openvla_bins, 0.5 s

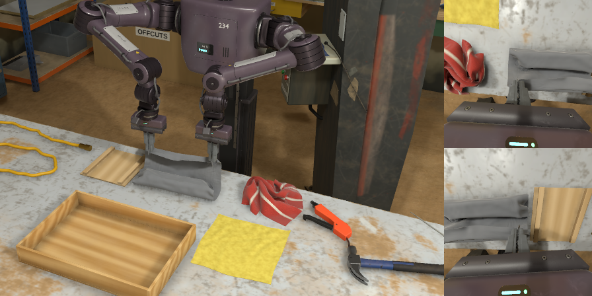R -247 -3 1884, -3 85 53, -96 -17 21, 2. L -31 31 1824, -4 85 53, -94 -21 27, 2. Base. Camera 1114, 3 -85 -53

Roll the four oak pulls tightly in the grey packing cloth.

116 142 97 127 135 132 9 114 145 92 128 128 128 9 128 128 128
